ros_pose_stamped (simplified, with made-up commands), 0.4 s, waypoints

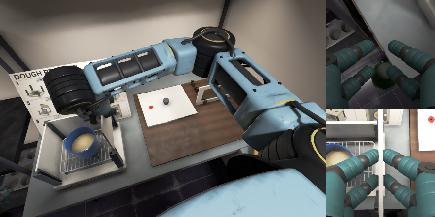R 473 -28 269, 47 -13 -87, -25 -97 1, 0, tips 18 -7 130, 19 8 130, -19 7 131, -19 -7 130. L 461 364 90, 36 -33 -87, -71 -70 -3, 16, tips 19 16 131, 19 -16 131, -19 -16 131, -19 16 131. Base. Head -32 52. Camera 118 -37 657, 53 -33 -79, -52 -85 0
right_pose: {position: {x: 0.4727, y: -0.0281, z: 0.2694}, orientation: {x: 0.960, y: -0.123, z: 0.250, w: 0.035}}
right_gripper: {position: 0.0000}
right_thumb: {thumb_x: 0.0183, thumb_y: -0.0071, thumb_z: 0.1299}
right_index: {index_x: 0.0186, index_y: 0.0078, index_z: 0.1301}
right_middle: {middle_x: -0.0186, middle_y: 0.0075, middle_z: 0.1308}
right_ring: {ring_x: -0.0186, ring_y: -0.0074, ring_z: 0.1305}
left_pose: {position: {x: 0.4613, y: 0.3636, z: 0.0896}, orientation: {x: 0.891, y: -0.377, z: 0.239, w: 0.085}}
left_gripper: {position: 0.0157}
left_thumb: {thumb_x: 0.0186, thumb_y: 0.0162, thumb_z: 0.1308}
left_index: {index_x: 0.0186, index_y: -0.0157, index_z: 0.1310}
left_middle: {middle_x: -0.0186, middle_y: -0.0160, middle_z: 0.1311}
left_ring: {ring_x: -0.0186, ring_y: 0.0159, ring_z: 0.1311}
base: {forward: 0.0000, left: 0.0000, turn_left: 0.000}
head: {pan: -0.551, tilt: 0.901}

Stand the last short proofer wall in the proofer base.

right_pose: {position: {x: 0.4723, y: -0.0281, z: 0.2015}, orientation: {x: 0.960, y: -0.118, z: 0.250, w: 0.035}}
right_thumb: {thumb_x: 0.0182, thumb_y: 0.0089, thumb_z: 0.1219}
right_index: {index_x: 0.0186, index_y: -0.0163, index_z: 0.1148}
right_middle: {middle_x: -0.0186, middle_y: -0.0199, middle_z: 0.1142}
right_ring: {ring_x: -0.0186, ring_y: 0.0193, ring_z: 0.1142}
left_pose: {position: {x: 0.4613, y: 0.3637, z: 0.0896}, orientation: {x: 0.890, y: -0.377, z: 0.239, w: 0.085}}
left_gripper: {position: 0.0164}
left_thumb: {thumb_x: 0.0186, thumb_y: 0.0165, thumb_z: 0.1308}
left_index: {index_x: 0.0186, index_y: -0.0163, index_z: 0.1310}
left_middle: {middle_x: -0.0186, middle_y: -0.0158, middle_z: 0.1311}
left_ring: {ring_x: -0.0186, ring_y: 0.0167, ring_z: 0.1311}
base: {forward: 0.0002, left: -0.0002, turn_left: 0.000}
head: {pan: -0.549, tilt: 0.901}
